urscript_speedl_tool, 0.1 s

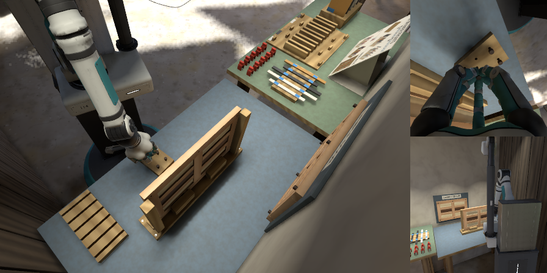R -186 841 435, 15 98 16, 66 -22 72, 7, tips 0 -11 146, 10 -3 147, 7 9 145, -7 9 146, -11 -3 146. Base. Camera 934, 4 85 53, 100 -5 0

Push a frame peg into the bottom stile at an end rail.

speedl(in_tool([0.001, 0.015, -0.072, 0.00, 0.00, 0.00]), a=5)
rq_move(255)
set_thumb([0.000, 0.000, 0.000])
set_index([0.000, 0.000, 0.000])
set_middle([0.000, 0.000, 0.000])
set_ring([0.000, 0.000, 0.000])
set_little([0.000, 0.000, 0.000])
set_base([0.000, 0.000, 0.00])
